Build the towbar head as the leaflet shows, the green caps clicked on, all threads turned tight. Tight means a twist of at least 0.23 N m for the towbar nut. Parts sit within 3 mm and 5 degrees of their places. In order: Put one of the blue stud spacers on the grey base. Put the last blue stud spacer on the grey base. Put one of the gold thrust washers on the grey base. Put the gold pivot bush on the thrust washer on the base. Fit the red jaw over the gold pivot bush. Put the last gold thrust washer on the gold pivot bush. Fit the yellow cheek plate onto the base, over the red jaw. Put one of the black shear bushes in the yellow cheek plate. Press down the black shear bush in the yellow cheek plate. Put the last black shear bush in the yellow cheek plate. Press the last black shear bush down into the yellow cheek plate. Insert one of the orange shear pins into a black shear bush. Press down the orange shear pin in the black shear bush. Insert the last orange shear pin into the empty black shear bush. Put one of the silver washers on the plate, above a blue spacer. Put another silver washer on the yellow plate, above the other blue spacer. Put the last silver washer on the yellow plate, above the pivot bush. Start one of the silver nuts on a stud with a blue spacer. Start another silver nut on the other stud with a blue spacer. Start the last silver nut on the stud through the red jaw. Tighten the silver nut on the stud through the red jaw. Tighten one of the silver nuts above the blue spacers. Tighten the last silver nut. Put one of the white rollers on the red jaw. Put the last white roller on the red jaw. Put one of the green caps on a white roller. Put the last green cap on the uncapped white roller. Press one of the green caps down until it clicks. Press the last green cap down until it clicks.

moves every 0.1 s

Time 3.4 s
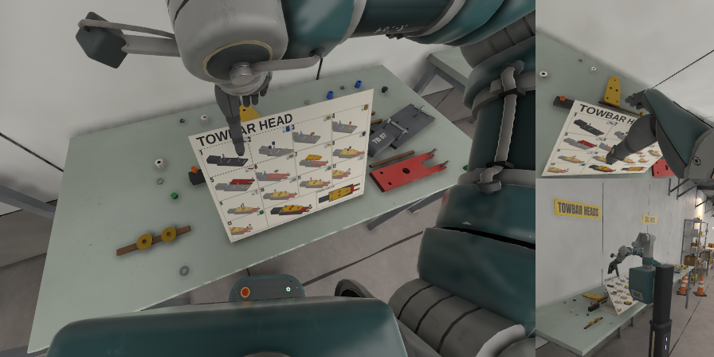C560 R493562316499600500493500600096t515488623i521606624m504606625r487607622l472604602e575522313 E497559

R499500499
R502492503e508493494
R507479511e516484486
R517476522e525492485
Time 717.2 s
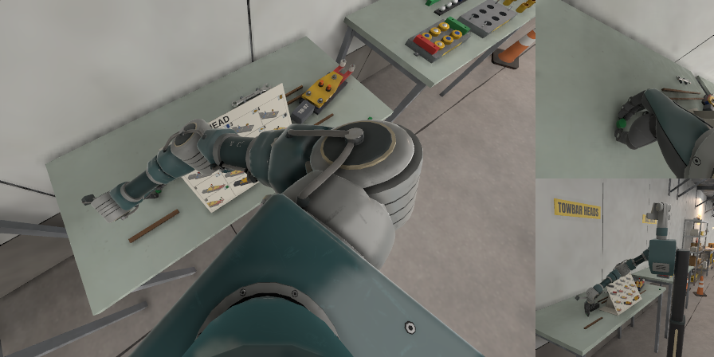C569 R398679308500600500505500600021t515528624i523563625m507566625r491540566l479539559e469596306 E451569

Rt500504500m500496500
Rt500504500i500496500m500496500
Rt500504500i500495500m500495500
Rt500505500i500495500m500495500
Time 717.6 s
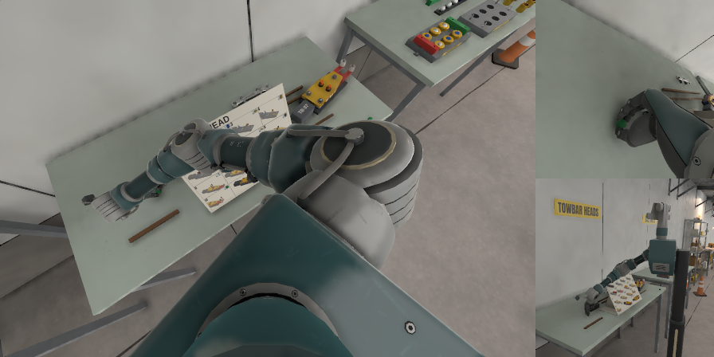C569 R398679308500600500505500600013t515532625i524558626m507561625r491540566l479539559e469596306 E451569

Rt499500500i500500499m500495500
Rt500504499i500497499m500499500
Rt501513496i499494498m499496498r500500498l500500499
R501498499t502517495i499492498m499495497r500500497l500500497
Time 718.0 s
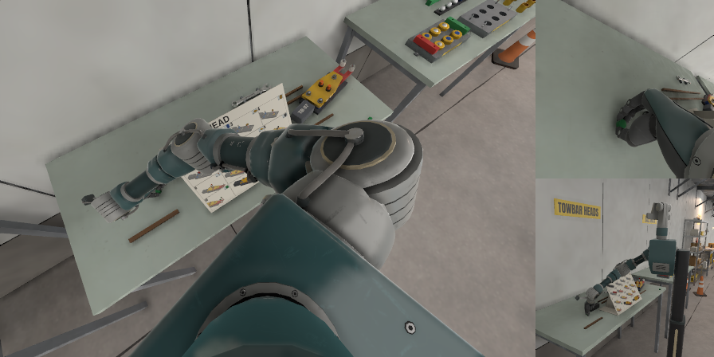C569 R398679308500600500505500600010t515533624i524557626m506560625r491540565l479539559e469596306 E451569

R501494499
R501481498i498492497m500493497r500500497l501500497
R503470495r499500497l501501498
R513470482l501501498
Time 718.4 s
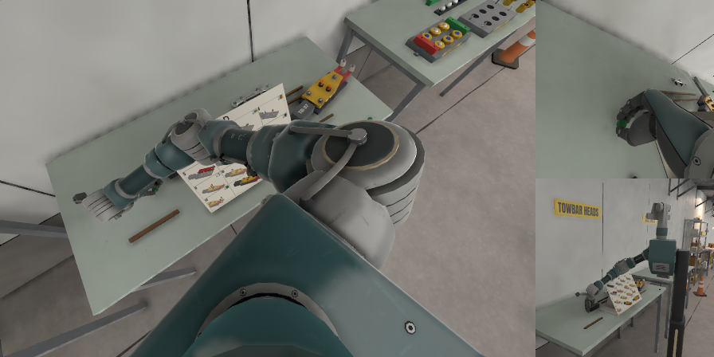C570 R399670306499600500505500600009t515534624i524557625m506559625r490540561l479540555e470593310 E451569

R525478467t502516495i498491497m500492497r500500497l500500498e503491513
R531486458t502518493i498490496m500491496l500500498e501494508
R533490456t502520492i498489496r500501497l500500498e497493503
R533493455l500501498e497496499
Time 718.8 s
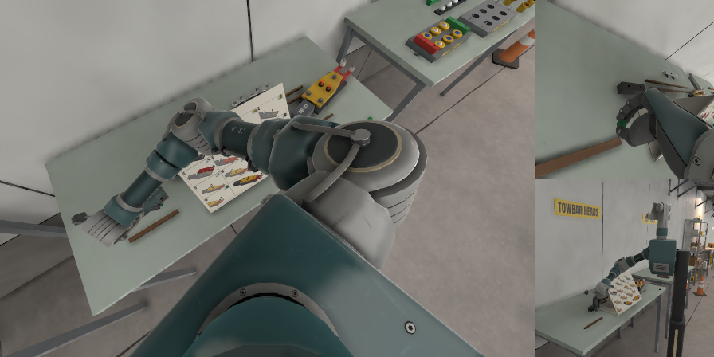C569 R412664290499600500505500600008t515534624i525556625m507560625r490541558l479540553e471590315 E451569

R534493456t502520493m499490495e496498496
R538493459t502519493r500501498l500501499e497499496
R542492464e499499499
R546491472e497493502
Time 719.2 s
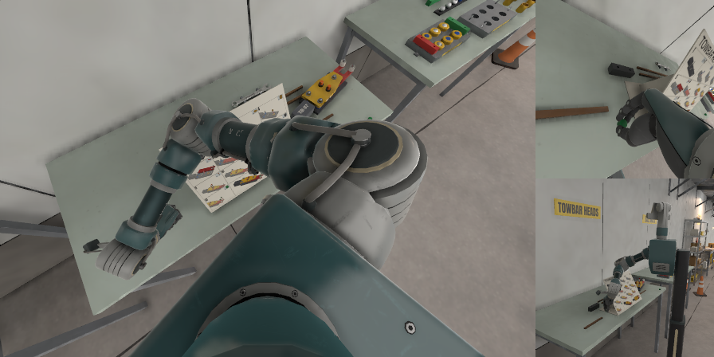C569 R428661274500600500505500600007t515535624i525554625m506560625r490542556l478541551e470590314 E451569

R549491480i497492497r499501499l500501499e496486506
R552491491e497481511
R554491501e503483516
R553492511
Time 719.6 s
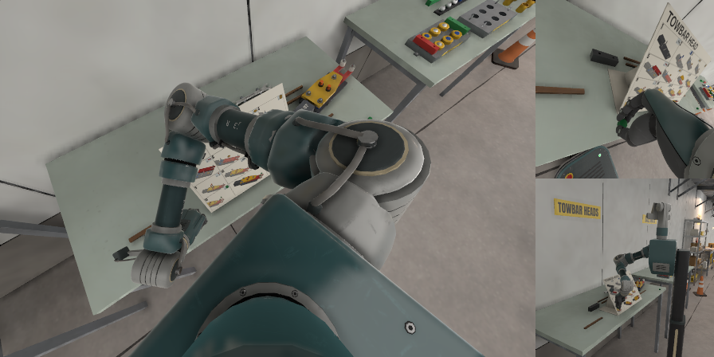C569 R450658272500600500504500600008t516535624i524555625m506560625r490542556l478542551e469584318 E451569

R552493517
R550493522
R549493524500500500500
R547494523e521487526
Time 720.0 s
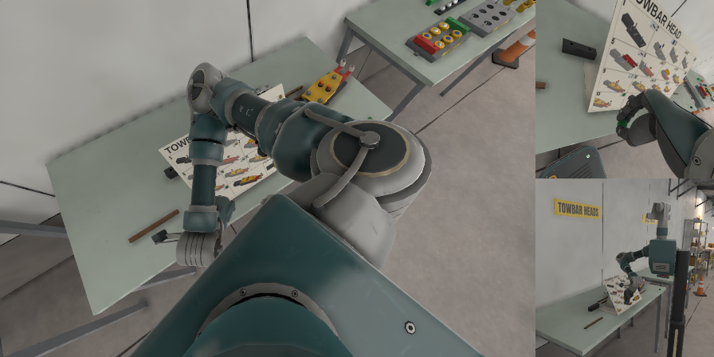C570 R470655281499600500505500600008t516535624i524555625m506560625r490542556l478542551e478581329 E451569

R545496521e515483521
R535502517
R525508511
R513508505
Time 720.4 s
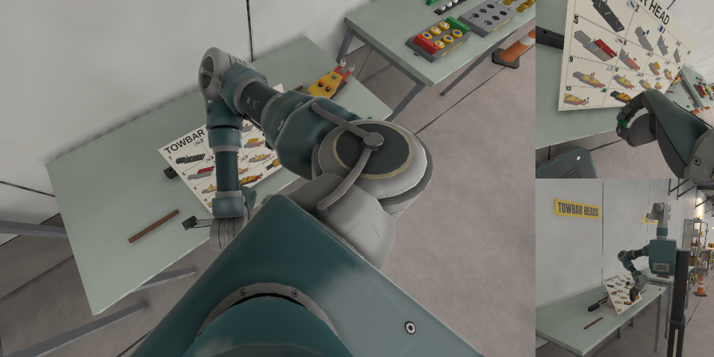C570 R484656288500600500505500600008t516535624i524555625m506560625r490542556l478542551e484578335 E451569

hold
hold
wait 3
R500500498
hold
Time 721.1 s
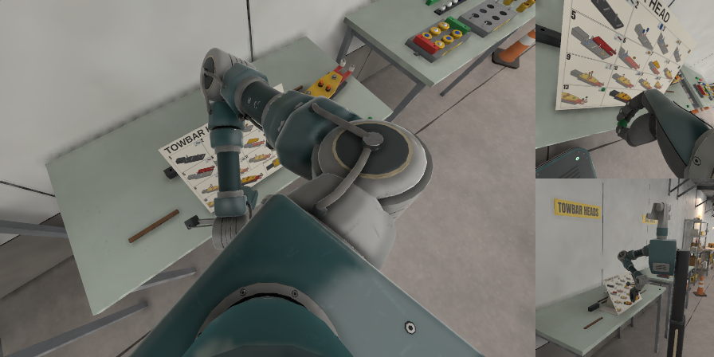C570 R484657288500600500505500600008t516535624i524555625m506560625r490542556l478542551e485578336 E451569

hold
R500500499
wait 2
B501497497
B502492492
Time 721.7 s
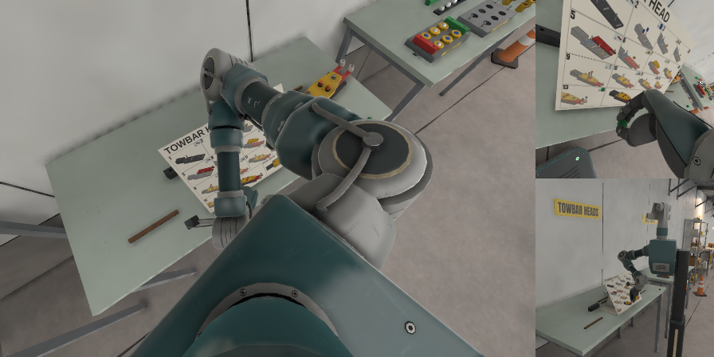C569 R484657289500600500505500600008t516535624i524555625m506560625r490542556l478542551e485578336 E451569

R500500499 B504485485
B506478479
B508472474
Rt501518494m499489495r500501500 B509467469
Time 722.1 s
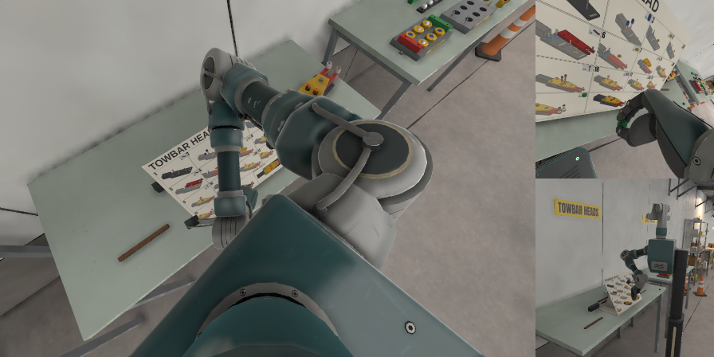C569 R484657289500600500505500600008t516535624i524555625m506560625r490542556l478542551e483578334 E451569

B510462463
B511457459
B512453455
B513450452
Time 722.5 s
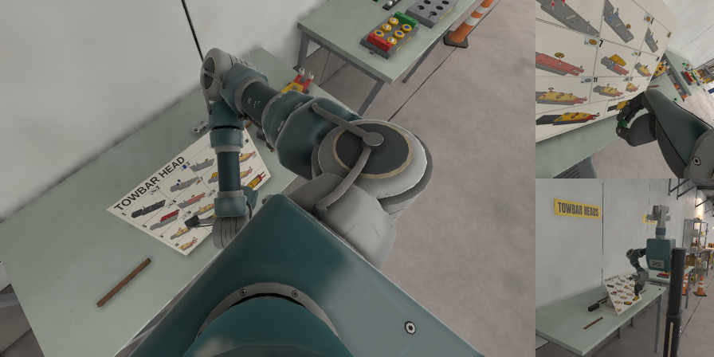C569 R484657289500600500505500600008t515534624i524555625m506560625r490543556l478542551e482578333 E451569

B514447449
B514445447
B514443445
B514442443
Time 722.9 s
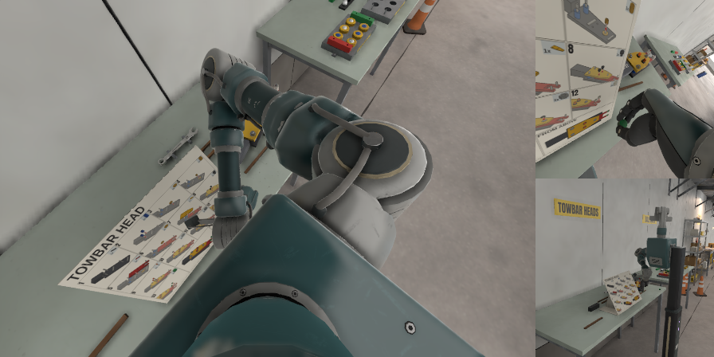C570 R484657288500600500505500600008t515534624i524555625m506560625r490543556l478542551e482578332 E451569

B514441443
B514442444
B514443446
B514445447
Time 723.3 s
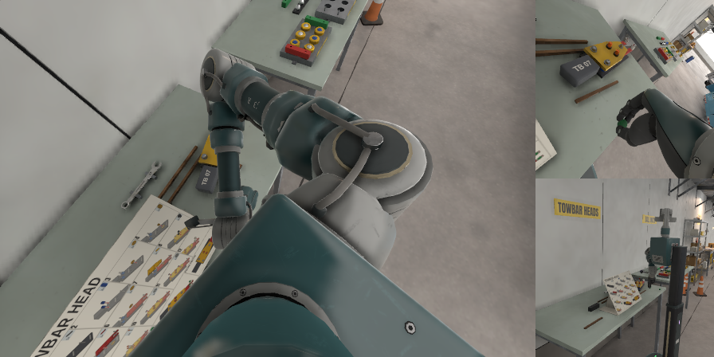C570 R484657288500600500505500600008t515534624i524555625m506560625r490543556l478542551e482579332 E451569

B513447449
B513451452
B512454456
B511459460
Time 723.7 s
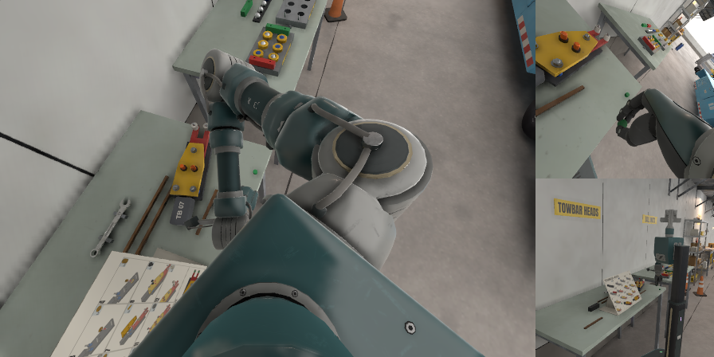C570 R484657288500600500505500600008t515534624i524555625m506560625r490543556l478542551e482579332 E451569

Rt500518493m500488494 B510463464
B509469469
B507474475
B505480481
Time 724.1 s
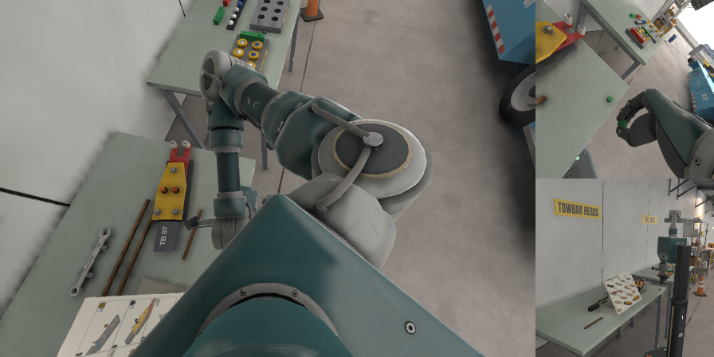C570 R484657288500600500505500600008t515534624i524554625m506559625r490543556l478542551e483579333 E451569

B504486486
B503492492
hold
hold
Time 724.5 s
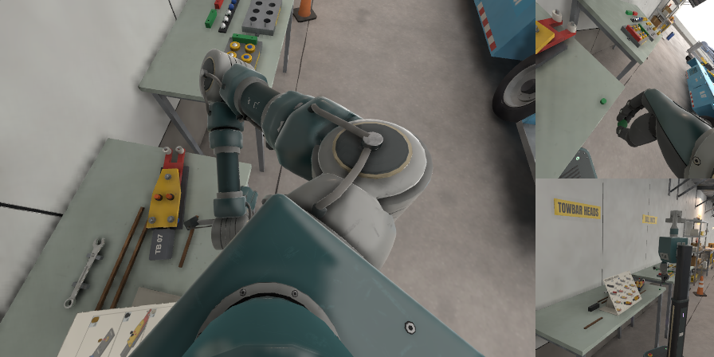C570 R484657288500600500505500600008t514534624i524554625m506559625r490543556l478542551e484579335 E451569

hold
hold
hold
hold
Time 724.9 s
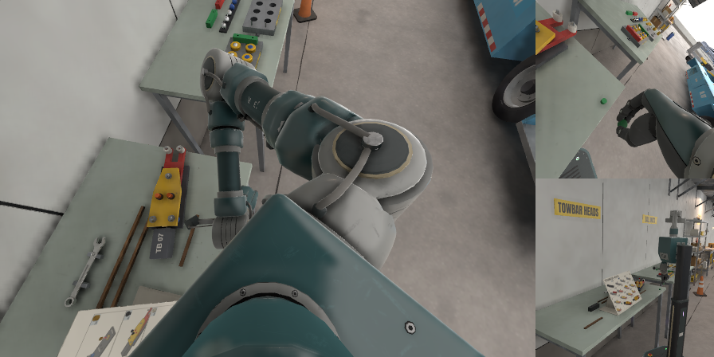C570 R484657288500600500505500600008t514534624i524554625m506559625r490543556l478542551e485578336 E451569

hold
hold
E501500
E515498
E542495
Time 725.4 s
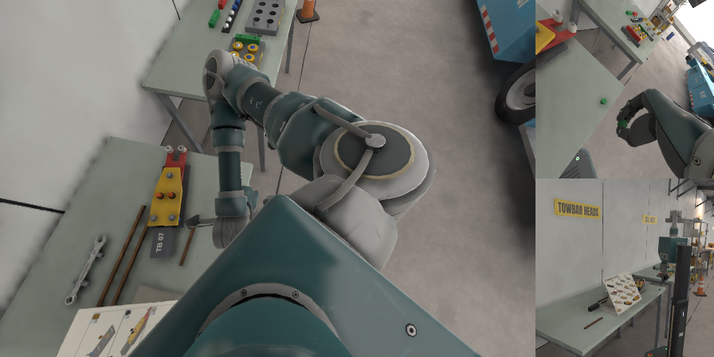C569 R485657289500600500507500600008t514534624i524554625m506559625r490543556l478542551e488578336 E452569

E577491
E609487
E630484
E637484
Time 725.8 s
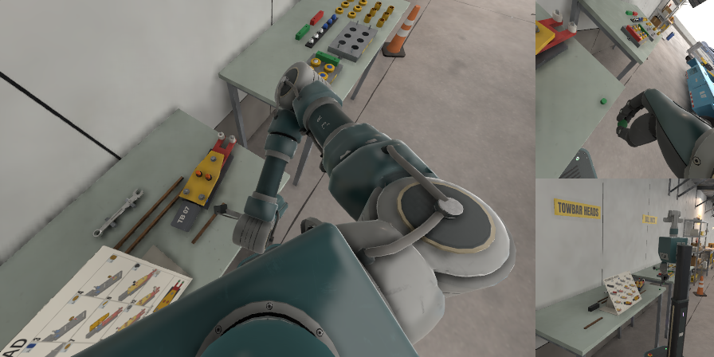C566 R509658292500600500550500587008t514534624i524554625m506559625r490543556l478542551e532579333 E478565

E628485
E605488
E569492
hold
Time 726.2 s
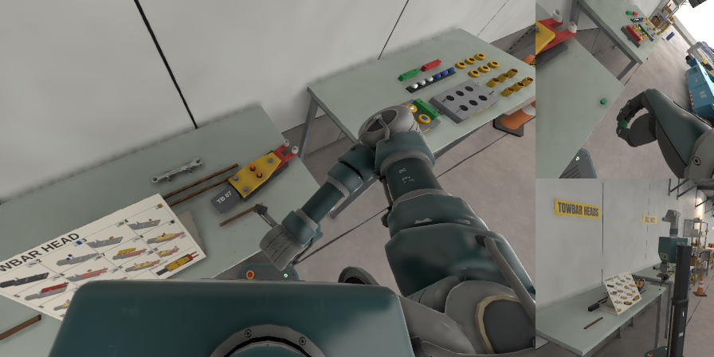C563 R532658285500600500581500559008t514534624i524554625m506559625r490543556l478542551e569580313 E502563

hold
hold
hold
Rt502519494
hold
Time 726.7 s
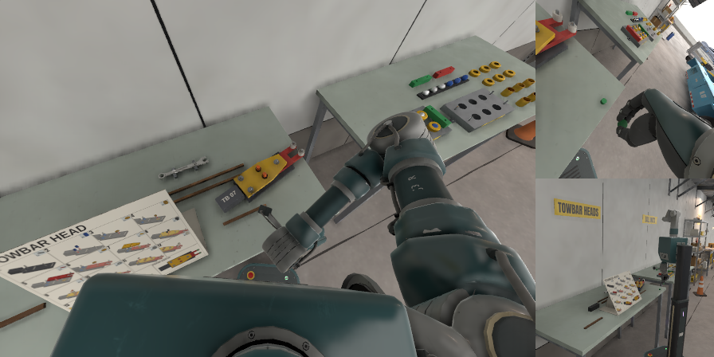C563 R533658284500600500583500556008t515534624i524554625m506559625r490543556l478542551e572580311 E504562

hold
R499500511
R499500528
R499499543500499500500
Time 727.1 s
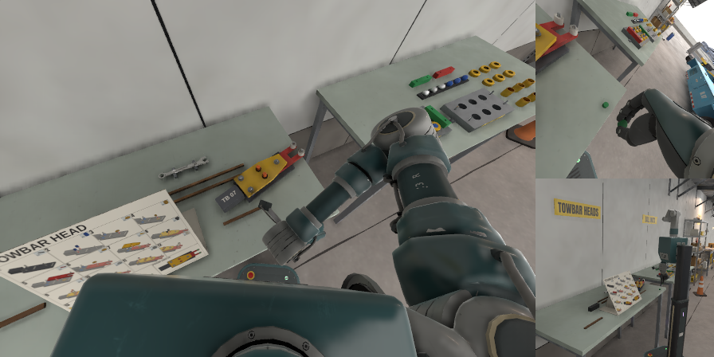C563 R533658290500600500583500556008t515534624i524554625m506559625r490543556l478542551e573576312 E504562

R500499552
R499499556500499500500
R499499556
R498499556500499500500
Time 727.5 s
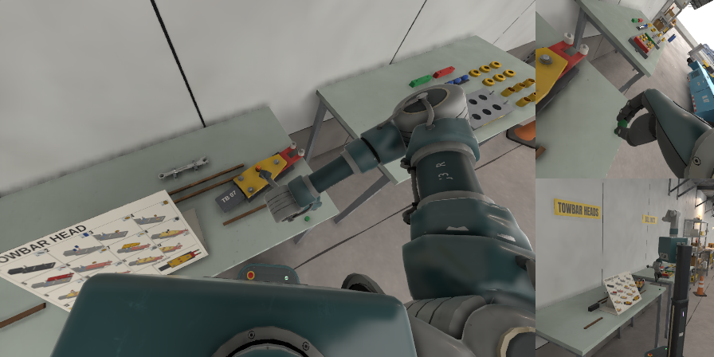C563 R533658312500600500582500557008t515534624i524554625m506559625r490543556l478542551e577565313 E504562

R499499556
R499499556
R499499556501499500500
R499499556
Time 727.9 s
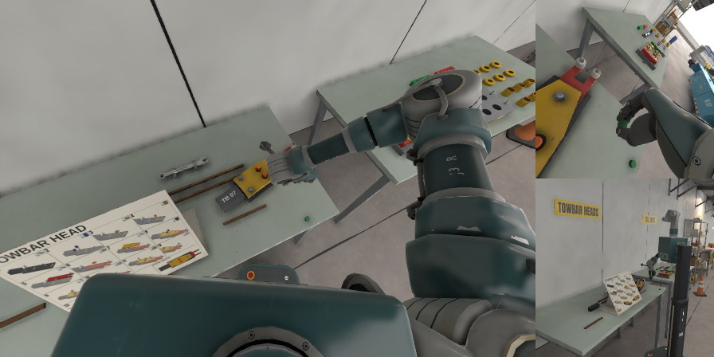C563 R533658336500600500581500558008t515534624i524554625m506559625r490543556l478542551e577560314 E504562

R499499556500499500500
R499499556500499500500
R500499555
R499500554501499500500
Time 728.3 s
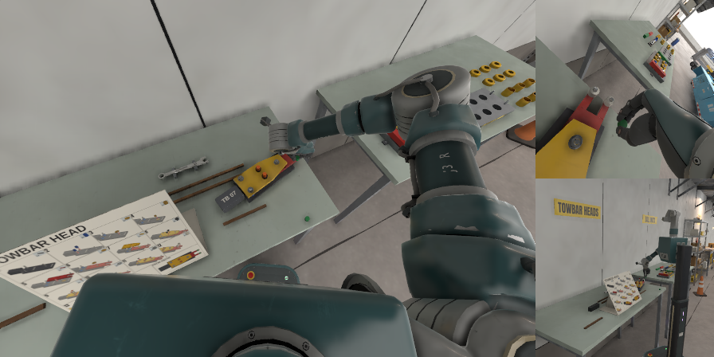C563 R533657361500600499581501559008t515534624i524554625m506559625r490543556l478542551e572560315 E504562

R499502554
R498508543e481522502
R498515527501499500500e488529498
R500515511e494526497
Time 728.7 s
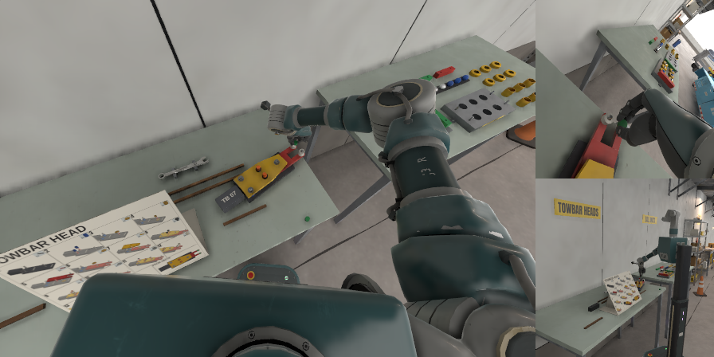C563 R533661379500600499580501560008t515534624i524554625m506559625r490543556l478542551e565568316 E504562

R500507503e499516497
hold
R499500498
hold
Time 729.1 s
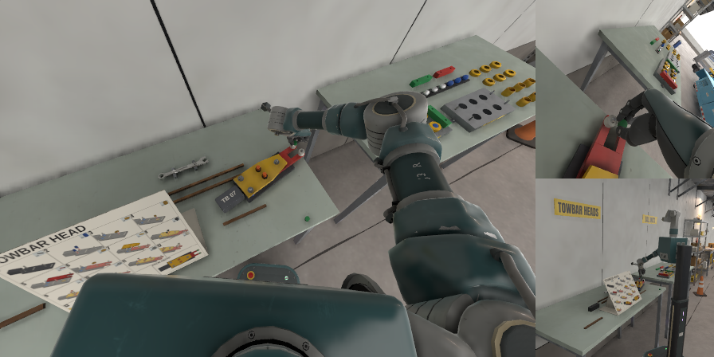C563 R533662380500600500580500560008t515534624i524554625m506559625r490543556l478542551e565571315 E504562

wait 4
R499499498
hold
hold
R499500503
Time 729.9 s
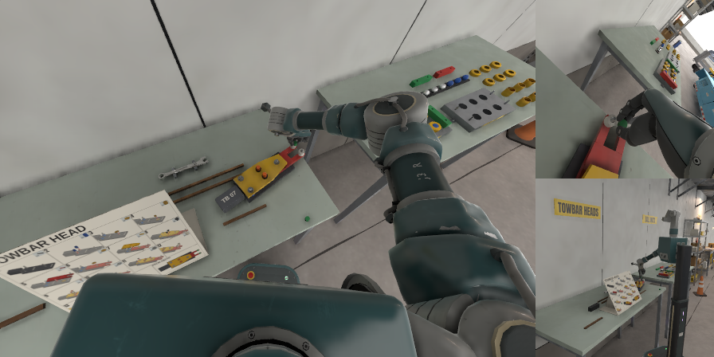C563 R533662380500600500580500560008t515534624i524554625m506559625r490543556l478542551e565571315 E504562

R498502507501500500500
R498503508502500501500
R498502507503500501500
R498501504
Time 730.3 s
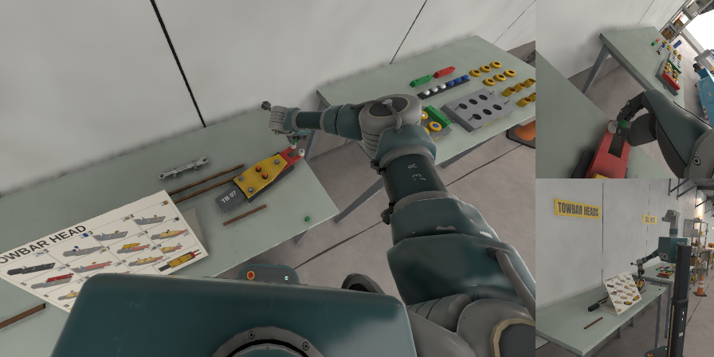C563 R532664384499600503580499560008t515534624i524554625m506559625r490543556l478542551e563573315 E504562

hold
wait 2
R499500499
hold
hold
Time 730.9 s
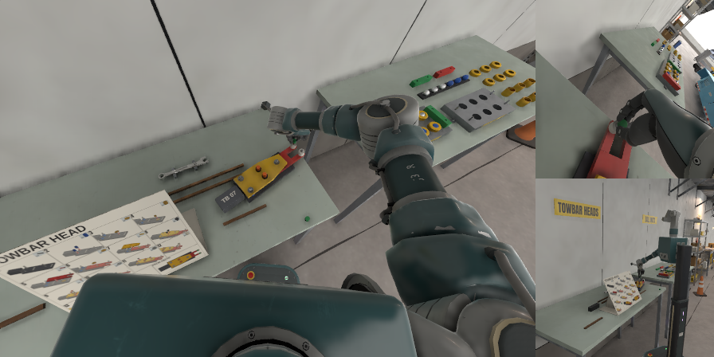C563 R532664384499600503580499560008t515534624i524554625m506559625r490543556l478542551e563573315 E504562

hold
R500499499
R500500500501500500500
R500502500t502520493i498493498
R499503499
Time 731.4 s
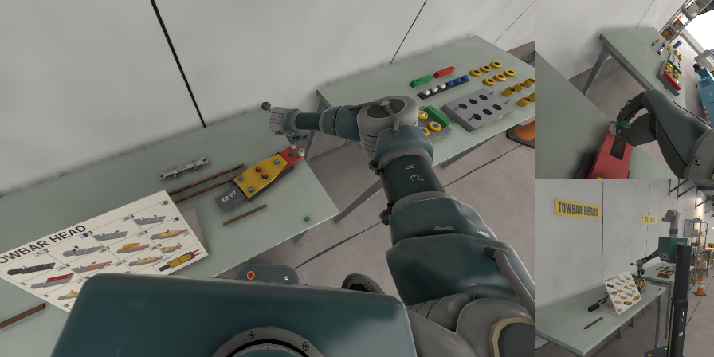C563 R533665384498600504580499560008t515534624i524555625m506559625r490543556l478542551e563574315 E504562

R499503499
R499503499
R500504498
R500504499
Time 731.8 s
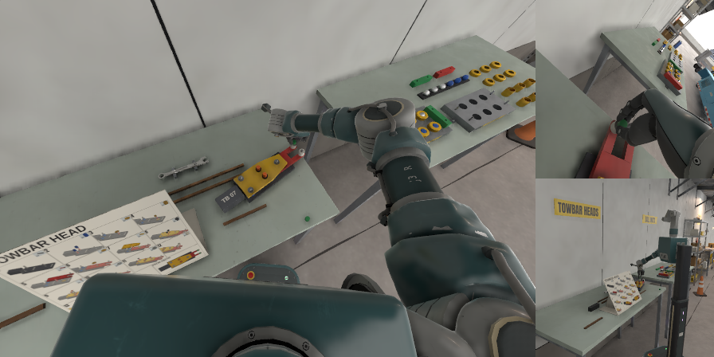C563 R533666384498600504580499560008t515534624i524555626m506559625r490543556l478542551e562575315 E504562

R500504499
R500503499
R500502499
hold
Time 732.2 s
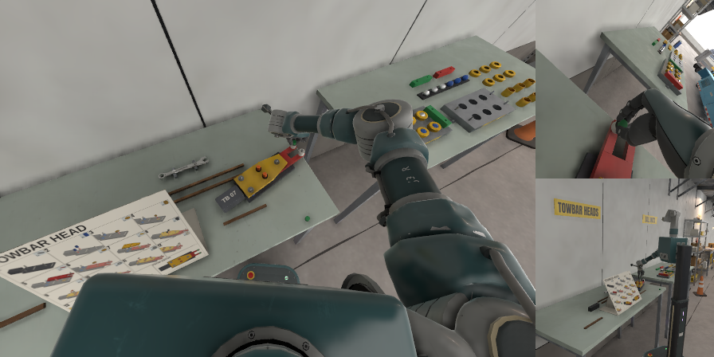C563 R533667385498600504580499560007t515534624i523554626m506559624r490543556l478542551e562576315 E504562

hold
Rt501510497i499497498m500494497
Rt500501500i500501500m500499500
R499502498t500499500m500501500
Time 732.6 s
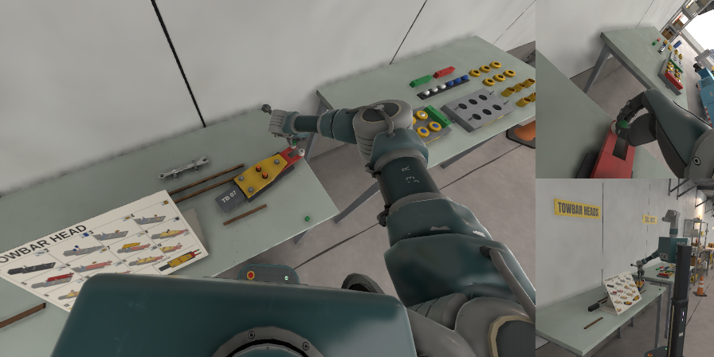C563 R533667385498600504580499560010t515532625i523555625m506559624r490543556l478542551e562576315 E504562

R499502498t500499499i500502500m500502500
Rt500499499i500502500m500503500
Rt500498500i500503500m500503500
Rt500492500i500513500m500509501r500499504l500498503
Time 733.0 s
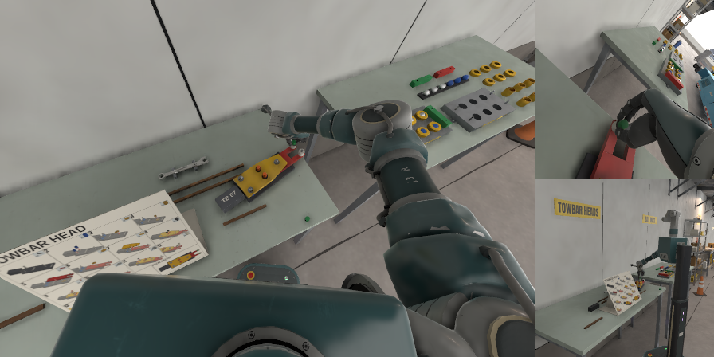C563 R533668384499600504580499560015t515530624i524558625m506563624r490543556l478542551e562576315 E504562

Rt500486500i500517500m500514501l500499503
Rt500487500i500516500m500513501r500498507l501498506
Rt500493500m500506500r500500504l501500504
Rt500499500i500503500r500501503l500500503
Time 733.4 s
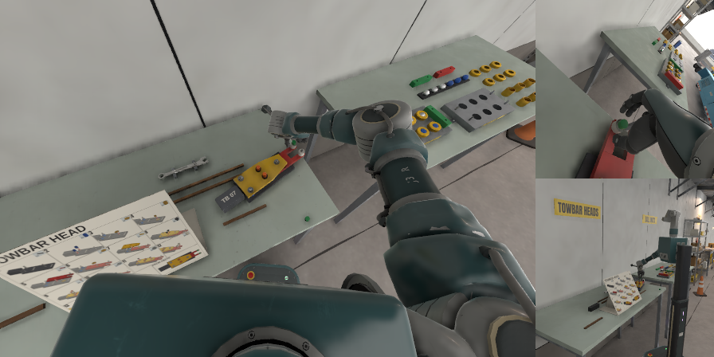C563 R533668384499600504580499560043t515517624i524575626m506576625r490541563l478540557e562576315 E504562

Rr500500502l500500502
hold
hold
R499493495r500499501l501500501
R500481489500501500500
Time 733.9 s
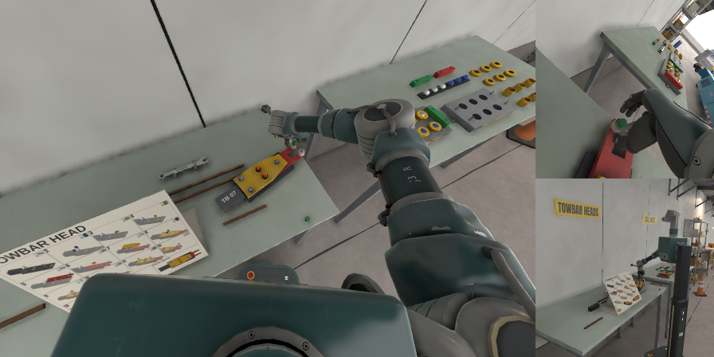C563 R533666383498600504580499560042t515518624i524576626m506575625r490541565l479540558e562575315 E504562

R502479475500502500500r500499501
R504488459499503500500r500500501l500499501
R505499447499504500500r500500501
R505503444499504499500
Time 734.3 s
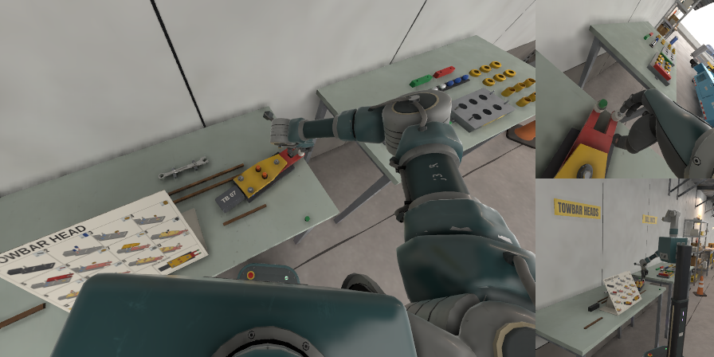C563 R535662366498600504583499556042t515518624i524576626m506575625r490540566l478539560e573569314 E504562

R504504444499504499500
R504504444499504500500
R505505444499504500500
R505505444499504499500
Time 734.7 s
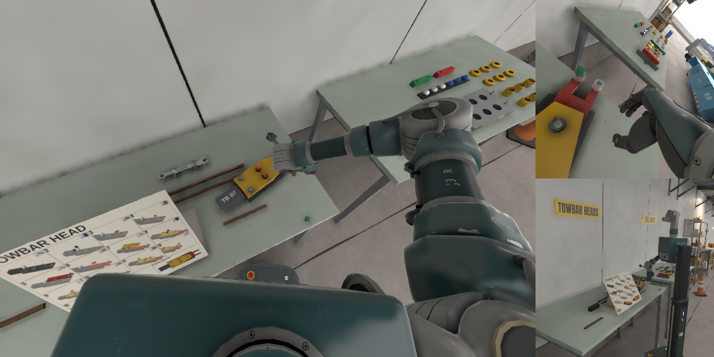C563 R537664343499600503586499551042t515518624i524576626m506575625r490540566l478539560e581570310 E504562

R505504444499504499500
R505504444498503500500
R505505444498503500500
R504504445499504500500
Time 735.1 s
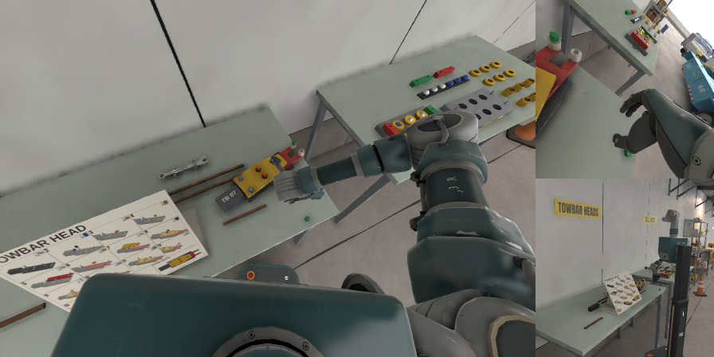C563 R540666320499600501588500547042t515518624i524576626m506575625r490540566l478539560e586574307 E504562

R504505445499504500500
R504506446499504499500
R504511455499503499500
R502516470499503500500
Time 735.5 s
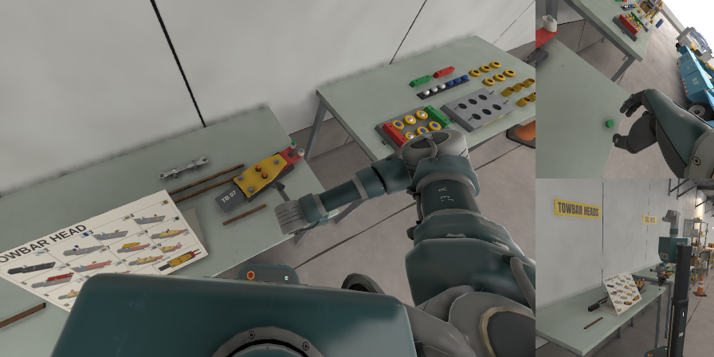C563 R542670300500600500591500542042t515518624i524576626m506575625r490540566l478539560e587582303 E504562

R501516484
R500509493
hold
hold
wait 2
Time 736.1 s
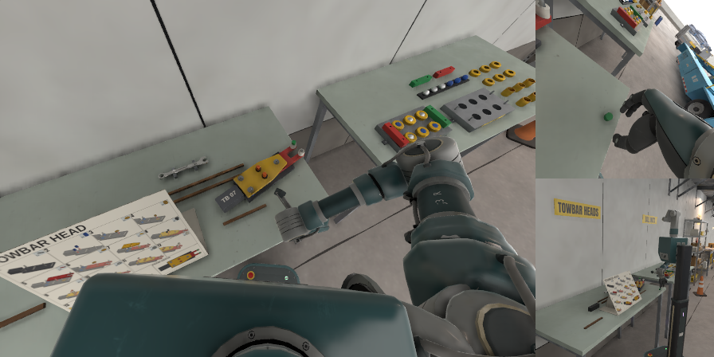C563 R542673297500600500591500541042t515518624i524576626m506575625r490540566l478539560e587586302 E504562

R499495508
R499492516500499500500
R499499517
R499507511
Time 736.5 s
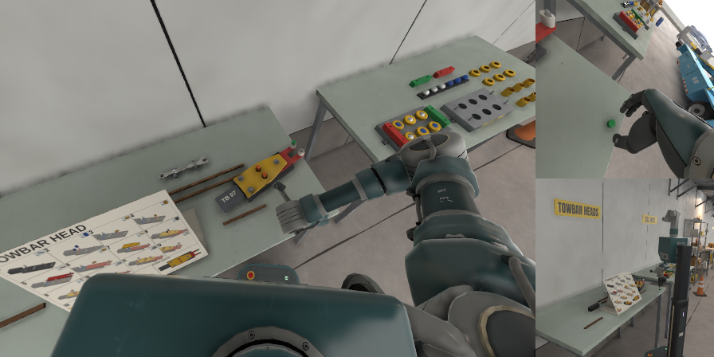C563 R542672302500600500591501542042t515518624i524576626m506575625r490540566l478539560e587583303 E504562

R498508504
hold
hold
hold
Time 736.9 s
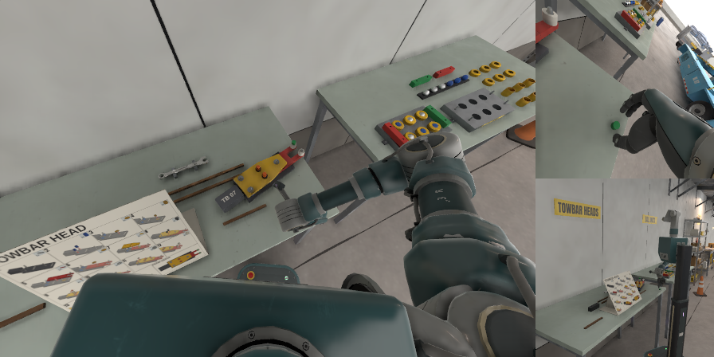C563 R542674304500600500591501542042t515518624i524576626m506575625r490540566l478539560e587584303 E504562

hold
R499506499t500505500i500495500m500495500
R499513499
R499515498i500495500m500495500
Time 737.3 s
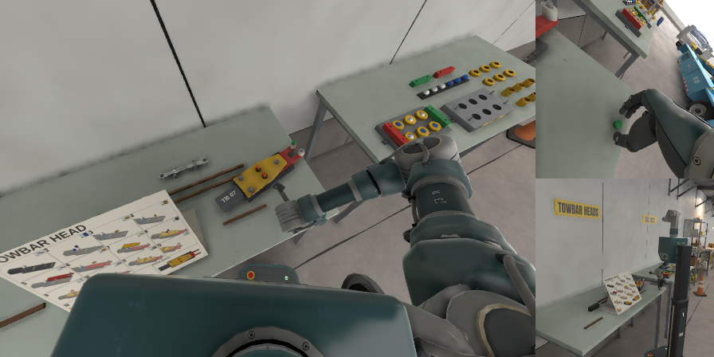C563 R542677303500600500591501542034t515522624i524571626m506571625r490540566l478539560e586585302 E504562

R499513499t500504500i500494500m500495500
R499509499t500504500i500495500m500495500
R499505499i500494500m500495500
Rt500504500i500494500m500495500
